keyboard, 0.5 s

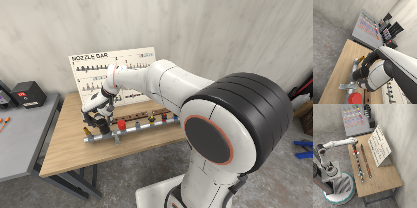R -275 520 402, 0 100 2, -100 0 1, 53, tips 21 30 176, 34 104 178, 9 103 178, -14 57 94, -30 55 85. Base. Camera 680, 0 70 72, 100 0 0

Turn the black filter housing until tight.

> a1 f1 q49
